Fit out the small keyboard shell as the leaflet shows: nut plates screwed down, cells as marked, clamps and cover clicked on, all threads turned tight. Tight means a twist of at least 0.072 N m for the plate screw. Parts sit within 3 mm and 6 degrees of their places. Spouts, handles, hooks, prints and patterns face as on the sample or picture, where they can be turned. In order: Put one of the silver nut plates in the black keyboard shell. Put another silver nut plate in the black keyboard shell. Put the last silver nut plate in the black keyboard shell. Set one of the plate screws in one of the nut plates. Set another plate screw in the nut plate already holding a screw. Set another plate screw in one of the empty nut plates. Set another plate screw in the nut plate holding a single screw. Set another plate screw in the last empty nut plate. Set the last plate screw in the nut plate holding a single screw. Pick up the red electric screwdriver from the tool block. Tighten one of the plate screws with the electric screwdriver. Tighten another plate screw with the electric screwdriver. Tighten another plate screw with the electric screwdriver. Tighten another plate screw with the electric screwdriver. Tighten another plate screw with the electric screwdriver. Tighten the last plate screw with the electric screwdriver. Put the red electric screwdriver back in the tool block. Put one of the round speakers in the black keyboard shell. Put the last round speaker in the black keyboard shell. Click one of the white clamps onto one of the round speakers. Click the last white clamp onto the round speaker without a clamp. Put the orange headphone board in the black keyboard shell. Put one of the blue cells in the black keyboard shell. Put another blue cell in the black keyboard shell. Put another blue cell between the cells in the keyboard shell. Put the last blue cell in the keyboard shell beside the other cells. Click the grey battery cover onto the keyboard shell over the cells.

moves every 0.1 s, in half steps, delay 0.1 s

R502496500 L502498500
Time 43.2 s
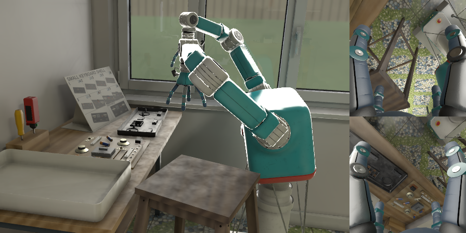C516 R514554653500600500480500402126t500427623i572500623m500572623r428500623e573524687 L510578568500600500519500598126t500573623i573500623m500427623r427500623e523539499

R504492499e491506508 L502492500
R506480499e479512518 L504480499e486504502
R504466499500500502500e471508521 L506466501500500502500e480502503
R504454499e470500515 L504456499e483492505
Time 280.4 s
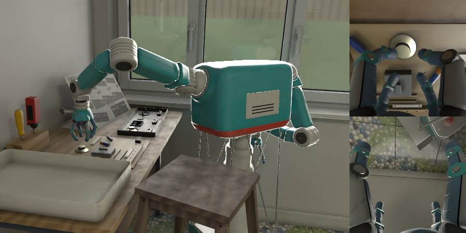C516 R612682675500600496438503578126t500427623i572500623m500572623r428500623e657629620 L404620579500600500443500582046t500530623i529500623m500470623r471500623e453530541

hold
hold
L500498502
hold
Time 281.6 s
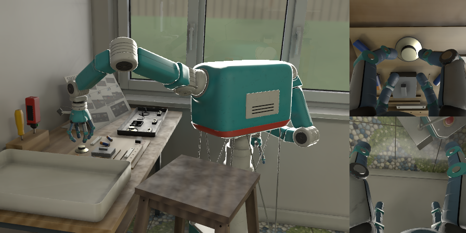C516 R612682675500600496438503578126t500427623i572500623m500572623r428500623e657629620 L403620577500600500443500582046t500530623i529500623m500470623r471500623e454530541

L498522502
L498532502
L498532502
L500528500
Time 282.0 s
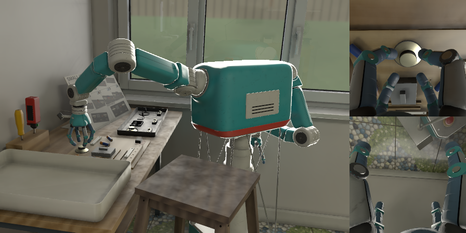C516 R612682675500600496438503578126t500427623i572500623m500572623r428500623e657629620 L403625578500600500443500582046t500530623i529500623m500470623r471500623e452531543

L500524500
L500518500
hold
hold
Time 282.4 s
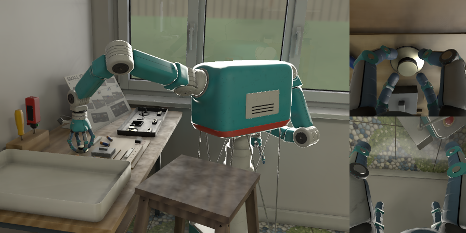C516 R612682675500600496438503578126t500427623i572500623m500572623r428500623e657629620 L403630578500600500443500582046t500530623i529500623m500470623r471500623e449533545

hold
hold
Lt500497500i496500500m500503500r503500500
Lt500496500i495500500m500504500r504500500
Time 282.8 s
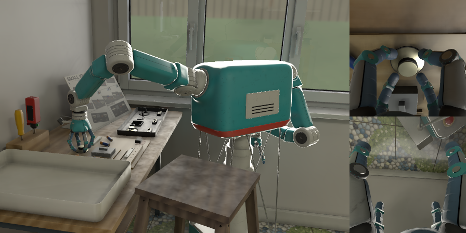C516 R612682675500600496438503578126t500427623i572500623m500572623r428500623e657629620 L403630578500600500443500582046t500530623i529500623m500471623r471500623e449533545

Li495500500
Lt500496500i495500500m500504500r504500500
Lt500496501i495500500m500504501r504500501
Li495500500m500504501r504500501
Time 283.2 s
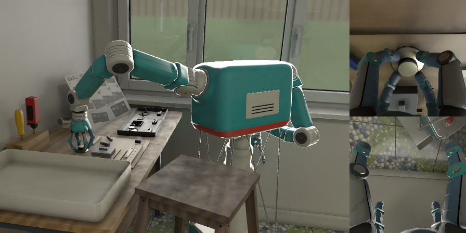C516 R612682675500600496438503578126t500427623i572500623m500572623r428500623e657629620 L403630578500600500443500582036t500524623i524500623m500475623r475500623e449533545

Lt500496500i501500500m500505500r505500500
Lt500494500i501500500m500506500r500500499
Lm500501500
Lt500495498i491500497m500508497r509500497
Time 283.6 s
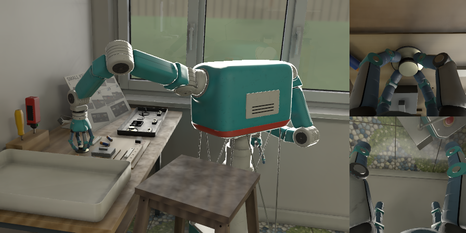C516 R612682675500600496438503578126t500427623i572500623m500572623r428500623e657629620 L403630578500600500443500582029t500521624i523500623m500478624r477500623e449533545

Lt500495496i489500496m500510495r510500497
Lt500494496i490500496m500512495r511500497
Li492500497m500510496r509500497
Lt500494498m500508498
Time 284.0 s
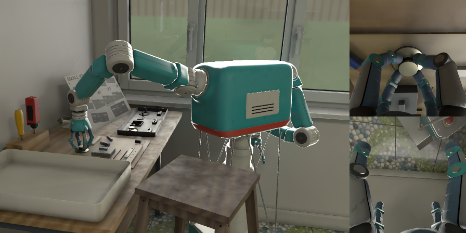C516 R612682675500600496438503578126t500427623i572500623m500572623r428500623e657629620 L403629578500600500443500582026t500520623i519500622m500480623r479500623e449533545

hold
L500498500
L500486500
L500470502t500493497i492501497m500508497r510501496
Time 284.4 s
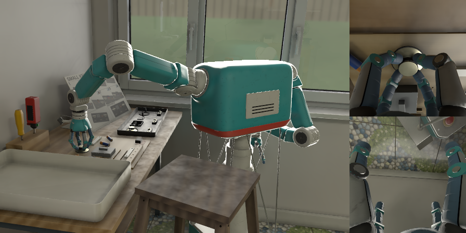C516 R612682675500600496438503578126t500427623i572500623m500572623r428500623e657629620 L403629578501600500443501582026t500520623i519500622m500480623r479500623e449533545

L507448515i490501496m500510496r512501495
L514438534t500492497i489501496m500511495r513501495e516492485
L523456565t500491496i488501495m500513494r514501494
L532484594t500490496i486501494m500514494r516501493
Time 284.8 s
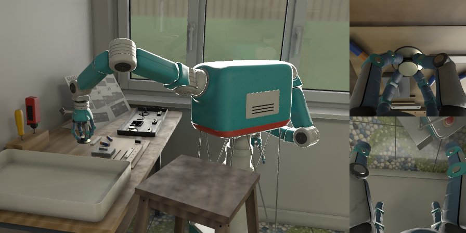C516 R612682675500600496438503578126t500427623i572500623m500572623r428500623e657629620 L405619583500600500443500582026t500519623i519500623m500480623r480500623e452530542

L538498605500498500500t500489495i485501493m500515493r517501492
L540500605i484501492m500516492r518501491
L540500605t500488494i483501491m500518491r520501490
L541500607t500487494i482501491m500519491r521501490
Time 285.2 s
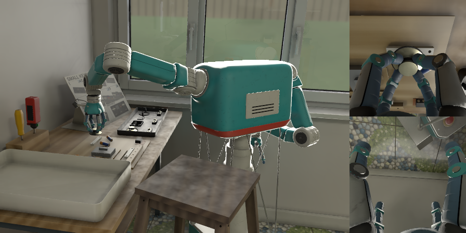C516 R612682675500600496438503578126t500427623i572500623m500572623r428500623e657629620 L414619608500600500442500582025t500519623i518500622m500481623r480500623e445535550

L539500607t500486493i481501490m500520490r522501489
L538500603500498500500i480501489m500521489r523501488
L540500603t500485493i479501489r524501487
L540498605i479501489r524501487
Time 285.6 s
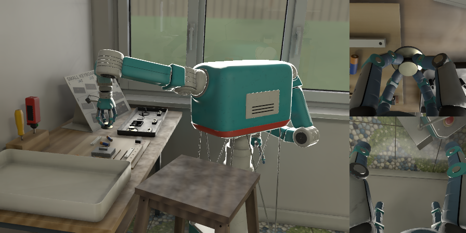C516 R612682675500600496438503578126t500427623i572500623m500572623r428500623e657629620 L422619628500600500442500581025t500519623i518500622m500481623r480500623e438541560

L538498605i479501489r524501487e473530590
L540500605502498500500i479502489r524501487e479524593
L540500603i479502489r524502487
L540500601i479502489r524502487
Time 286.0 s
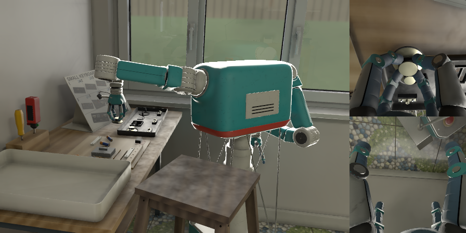C516 R612682675500600496438503578126t500427623i572500623m500572623r428500623e657629620 L430620651500600500441500581024t500518623i518500622m500481623r480500623e432547579

L538500605500500500500i479502489r524502487
L538500605i479502489r524502487
L540500603500498500500i479502489r524502487
L540498603i479502488r524502486
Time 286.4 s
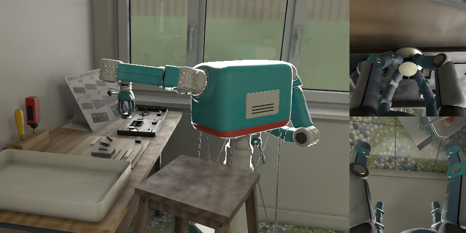C516 R612682675500600496438503578126t500427623i572500623m500572623r428500623e657629620 L439620674500600500440500580024t500518623i518500622m500481623r480500623e432553601

L538498603t500486493i479502489m499521489r524502486
L540500603i479502489m499521489r525502486
L540500603i479502489m499521489r524502486
L540500603500498502500i479502488m499521489r525502486
